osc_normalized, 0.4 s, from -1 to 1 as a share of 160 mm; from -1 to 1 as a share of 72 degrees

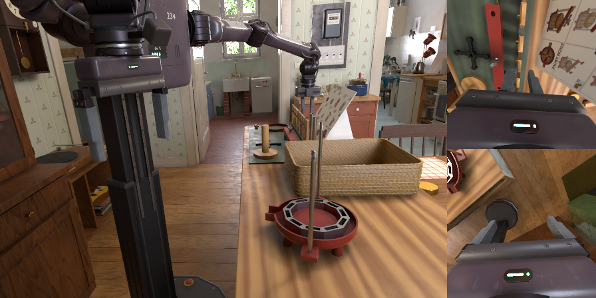R 392 -349 338, 0 0 -100, 0 -100 0, 110. L 318 750 176, 0 -1 -100, 88 47 0, 28. Base. Camera 733 -605 447, -54 78 -31, 83 55 -6

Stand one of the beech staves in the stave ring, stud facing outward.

[0.000, 0.000, 0.000, 0.000, 0.000, 0.000, -1.00, -0.078, 0.043, -0.074, -0.003, 0.000, 0.007, 0.49, 0.000, 0.000, 0.000]
